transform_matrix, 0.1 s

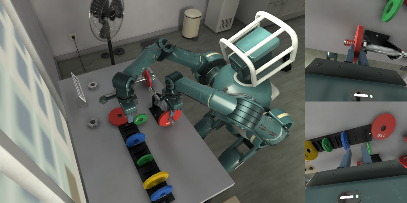R 552 -94 1024, -1 -1 -100, 1 -100 1, 30. L 352 -75 966, 1 0 -100, 2 -100 0, 13. Base. Camera 686 426 1732, -28 -59 -75, -90 43 1
right matrix: 1.000 0.015 -0.009 0.552 0.015 -1.000 -0.006 -0.094 -0.009 0.006 -1.000 1.024; gripper: 0.030
left matrix: 1.000 0.018 0.005 0.352 0.018 -1.000 -0.001 -0.075 0.005 0.001 -1.000 0.966; gripper: 0.013
base: 0.000 0.000 0.000

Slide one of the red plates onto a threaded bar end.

right matrix: 1.000 0.015 -0.002 0.552 0.015 -1.000 -0.010 -0.094 -0.002 0.010 -1.000 1.025
left matrix: 1.000 0.018 0.005 0.352 0.018 -1.000 -0.003 -0.088 0.005 0.003 -1.000 0.969; gripper: 0.000
